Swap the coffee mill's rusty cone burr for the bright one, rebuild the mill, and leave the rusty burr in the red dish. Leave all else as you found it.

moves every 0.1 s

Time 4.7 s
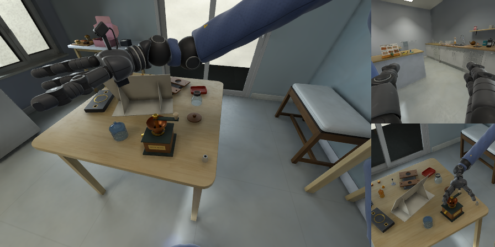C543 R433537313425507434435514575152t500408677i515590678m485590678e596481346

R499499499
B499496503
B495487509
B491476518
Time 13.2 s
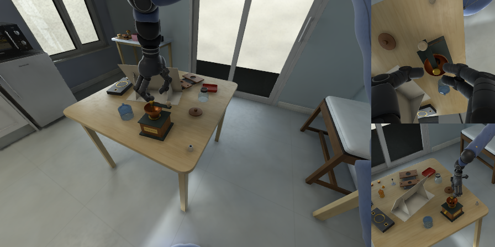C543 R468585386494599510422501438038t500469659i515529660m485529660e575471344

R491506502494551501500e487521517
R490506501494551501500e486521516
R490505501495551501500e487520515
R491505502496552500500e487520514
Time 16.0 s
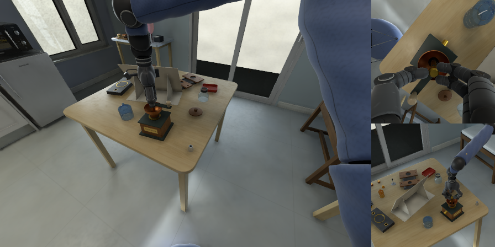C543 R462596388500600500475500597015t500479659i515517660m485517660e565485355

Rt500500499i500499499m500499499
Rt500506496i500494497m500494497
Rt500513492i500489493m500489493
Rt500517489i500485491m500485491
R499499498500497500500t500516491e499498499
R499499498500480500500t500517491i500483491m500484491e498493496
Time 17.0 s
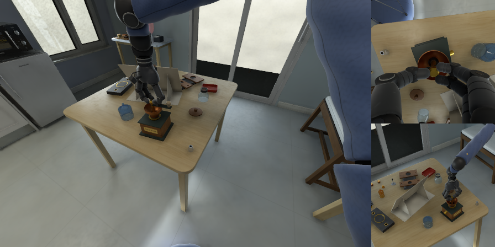C543 R462596388499600500416499554011t500482658i515516661m485515661e563479351

R499500499501450500500
R499500499500449499500t500513492i500486492m500486492e490485490
R499500499500449499500t500505497i500494497m500495497
R499500499501449499500t500499500i500501500m500501500e489484488
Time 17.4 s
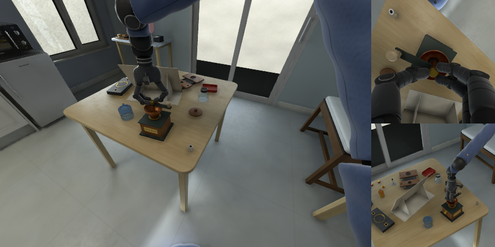C543 R462596389499600500402499480012t500481658i515516661m485515660e560472346

R499500498501449500500m500501500
R499499498500449500500e488485487
R499499499500449500500t500501500
R499499499501450500500m500499500e486485487
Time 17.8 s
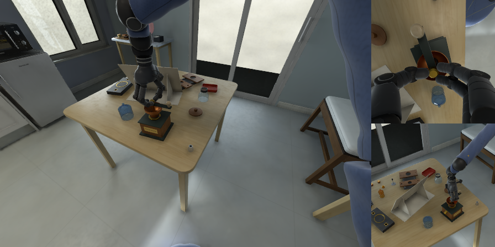C543 R462596388499600499444499417014t500480658i515517661m485517661e555465340

R499499499501450500500
R498499499500448500500t500502500e483486486
R497499499500447500500
R498499499501447500500t500503499m500499500e482486484
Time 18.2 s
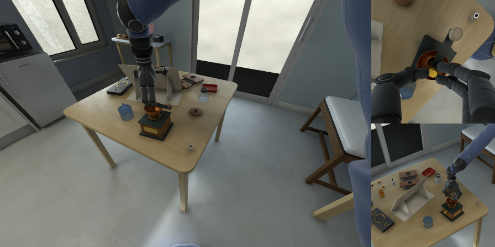C543 R462596389500600499518499402014t500480659i515517661m485516661e549458333

R498500498501447500500
R498499498500447500500e480487483
R499500498500447500500t500503499
R499499498500447500500
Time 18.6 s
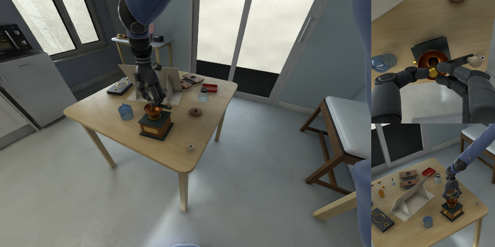C543 R461596389501600499583499445013t500481658i515517661m485516661e541452325

R500499497500447500500t500503499m500499499e479490483
R500500497500447500500i500499500
R500500497501447501500t500503499
R500500498500447501500e479493483
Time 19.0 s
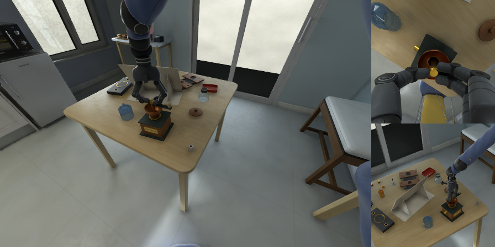C543 R461596388500600500598500522013t500481658i515517661m485516660e532447317

R500499498500449500500
R500499498501452500500e483497489
R500500498500454500500e495500497
R501500499500454500500m500500501e500502502
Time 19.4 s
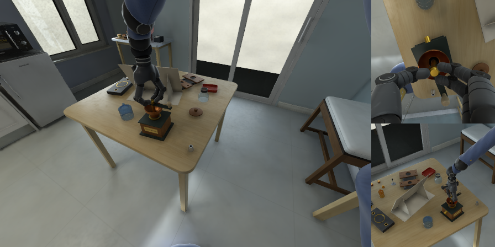C543 R462596388501600500558499581012t500482658i515518662m485516660e525444311

R501500499500455500500t500497499i500502499m500505500e502501503
R500500499500465500500t500492500i500508498m500511500e505502506
R500500499500477500500t500490501i500509498m500511499e507503508
R500499499500489500500t500494501i500506499m500506500
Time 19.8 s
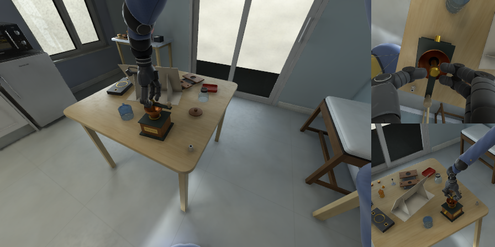C543 R462596388500600500516500599028t500474658i515525660m485525660e527445312

Ri500502500m500501500
Rt500501500i500499500
R498499499500500500500
R499499499500503500500
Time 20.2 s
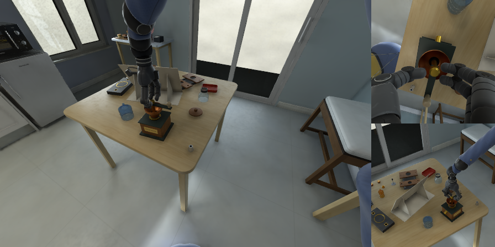C543 R462596388500600500516500599028t500474658i515525660m485525660e527445313

R499499500500522500500
R498499500500543500500
R498499500500552500500
R498499500500553500500
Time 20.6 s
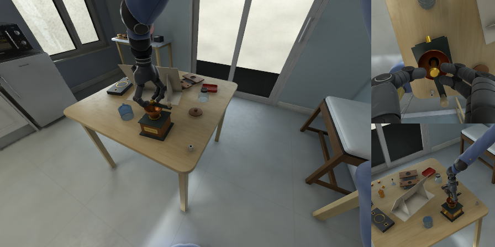C543 R461596388500600500570500571028t500474658i515525660m485525660e534447319

R499499500500553500500
R499499499500553500500e516513519
R499499499500553499500
R498499499500552499500
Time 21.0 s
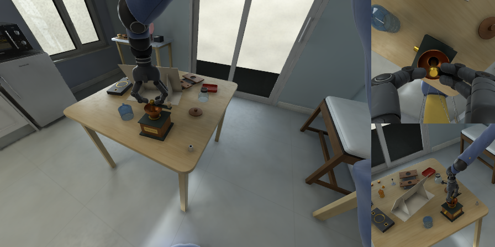C543 R461596388500600500600500508028t500474658i515525660m485525660e542452326

R499500500500552500500
R500500500500553500500e515517520
R499499500500553499500
R499499500500552499500
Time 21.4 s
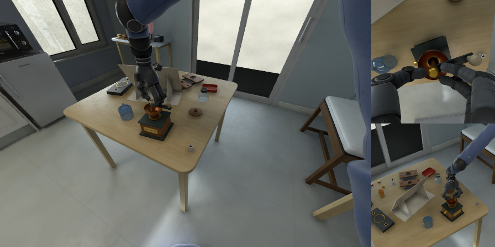C543 R461596389500600500575500434028t500474658i515525660m485525660e549459334

R499500499500551500500e512518518
R500499499500550500500
R500499499500550500500
R499500499500550500500e509519516
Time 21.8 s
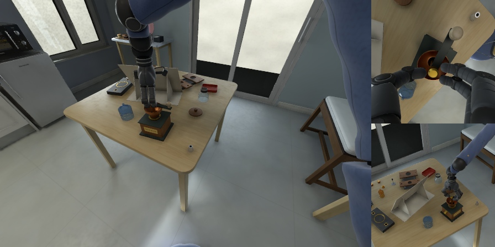C543 R462596389499600500499500400028t500474658i515525660m485525660e556467342

R499499499500551500500
R499499498499551500500
R500500499499550500500e507519513
R500499499500550499500
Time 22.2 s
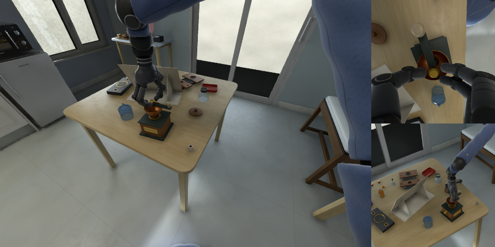C543 R462596389499600500430499429028t500474658i515525660m485525660e561474347

R499499498500550499500
R499499499500549500500e506517512
R499500499500549500500
R499499498500548500500e505516511
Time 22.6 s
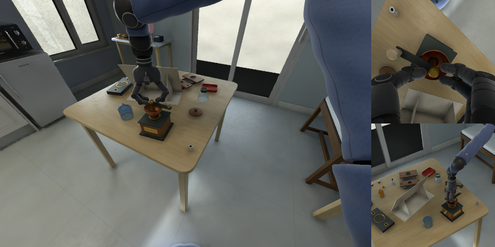C543 R462596388499600500400499496028t500474658i515525660m485525660e563481352

R499500498500548500500
R499499499500549500500e503516509
R499500499499548500500
R498498498500548500500e502515508
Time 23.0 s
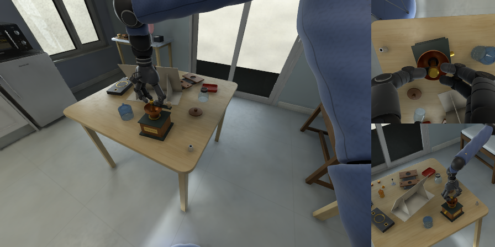C543 R462596388499600500417499556028t500474658i515525660m485525660e565488356

R498499498500548500500
R498499498500545500500t500504500i500496500m500495500e500510506
R499500499500534500500e498499500
R499499499500521500500i500496501m500495500e497491495
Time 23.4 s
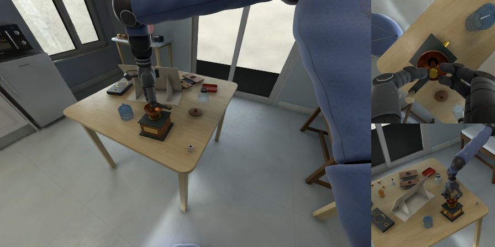C543 R462597388500600500471499596021t500477658i515522660m485521660e566490357

R499499498500509500500t500503501i500496501m500495500
Rt500503500i500495500m500495500
Rt500503500i500495500m500495500
Rt500498500i500495500m500495500
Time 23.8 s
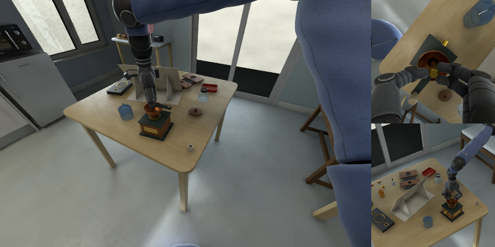C543 R462596388500600500475500597015t500479659i515517660m485517661e565489357

R499499499500494500500i500495500m500500499
R499499499500476500500i500498500
R500499499500459500500t500504498i500498498m500497498e497488494
R500498499501452500500t500508497i500496497m500494498
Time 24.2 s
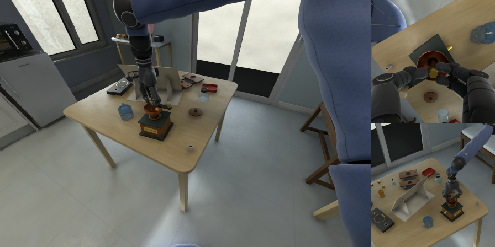C543 R462597388499600500437500578014t500479658i515515660m485516659e565486355

R500498499501451500500t500511495i500493496m500492497
R499499499500451500500t500509496e494487492
R499499499500452499500m500492496
R499499499500451499500
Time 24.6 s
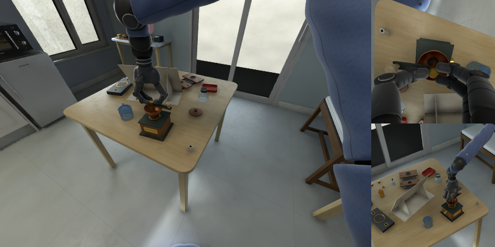C543 R462597388500600500401500516012t500480658i515515660m485515660e563479351

R499499500500450500500e493486490
R499499500500450500500
R499499499501450500500e490485489
R499499499501450500500
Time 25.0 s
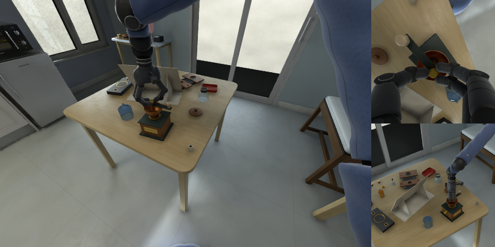C543 R462596389499600500418499443012t500480658i515515660m485515660e559472346

R499499499500449500500e488485488
R499499499500449499500
R499499499501449500500
R499499499501450500500e487485487
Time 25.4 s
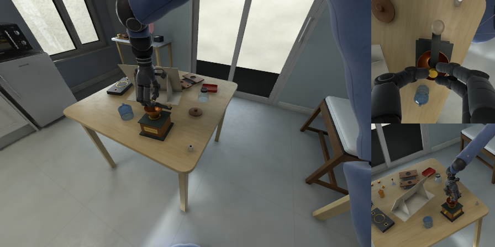C543 R462596389499600499481499402012t500480658i515515660m485515660e555465341

R499499499501450500500
R498499499501448500500e482485484
R498499499501447500500
R498499498501447500500
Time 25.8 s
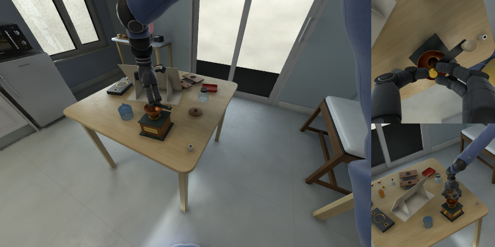C543 R461596389500600499556499417012t500480658i515515660m485515660e548458333

R498499498500447500500e481486484
R499499498500447500500
R499499498501447500500
R499499498501448501500e481489483
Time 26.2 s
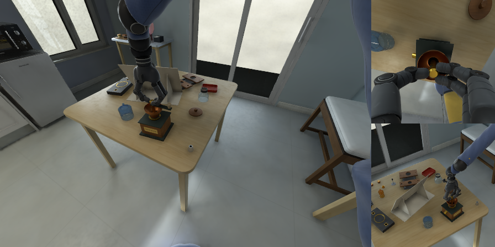C543 R461596389501600499596499473012t500480658i515515660m485515660e540452325

R499499498501447501500
R499499497500447500500
R499499498500447500500
R499499498500447500500
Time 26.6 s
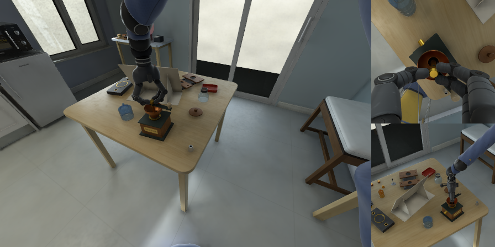C543 R461596388501600500581499558012t500481658i515515660m485515660e531447317

R500499497501449501500e479494484
R500499498500452501500e485497489
R500499498500458500500t500504498i500495498m500495497e496501499
R500499498500468500500t500501500i500499500m500499500e505503506
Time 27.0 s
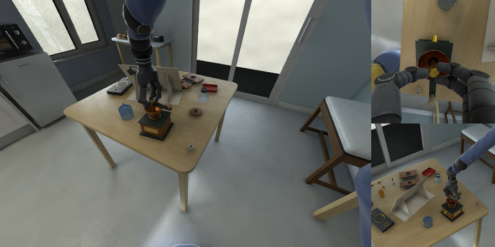C543 R462596388500600501532499595012t500481658i515516661m485515660e525445311

R500499498500481500500t500498500i500501500m500501500e508503508
R500499498500492500500t500497500i500502500m500502500
R499499499500498500500t500496499i500503499m500504499
Rt500494500i500507499m500508500
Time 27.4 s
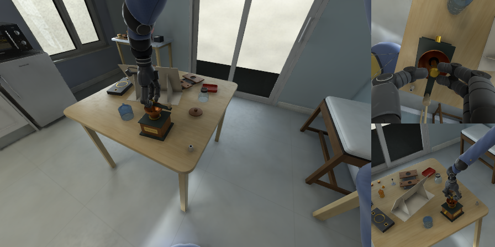C543 R462596388500600500515500599017t500478658i515518661m485517660e527445313

Rt500496500i500508499m500507500
R499499499500505500500i500505499
R499499499500524500500i500502500
R499499500500544500500
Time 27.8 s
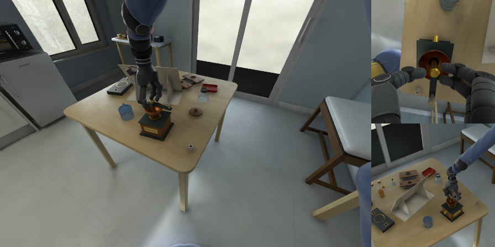C543 R462596388500600500539500592028t500474658i515525660m485524660e529446315

R499499500500552500500
R499500500500553500500
R498499500500553500500e517512520
R498499499500553500500
